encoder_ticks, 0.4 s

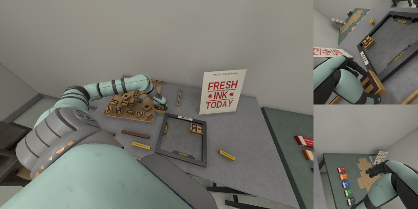R joints 154 79 -109 95 -128 131 -154, 398 -303 1460, 0 0 -100, 77 -64 0, 81, tips 13 -10 103, 18 89 104, 3 90 105. L joints 20 66 -29 115 102 -68 -13, 383 249 962, 0 1 -100, -41 91 1, 29, tips 13 -12 104, 12 -69 105, 5 -38 53. Torso joints 348. Base. Head 35 50. Camera 72 45 1473, 50 37 -78, 58 -81 -2
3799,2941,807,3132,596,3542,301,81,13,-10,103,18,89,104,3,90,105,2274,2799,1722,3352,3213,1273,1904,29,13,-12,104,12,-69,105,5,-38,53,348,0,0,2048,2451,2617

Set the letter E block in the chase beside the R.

3798,2942,808,3134,596,3541,303,81,13,-10,103,18,89,104,3,90,105,2269,2739,1698,3432,2956,1274,2254,14,13,-29,101,14,-52,102,5,-38,53,349,0,0,2048,2451,2617
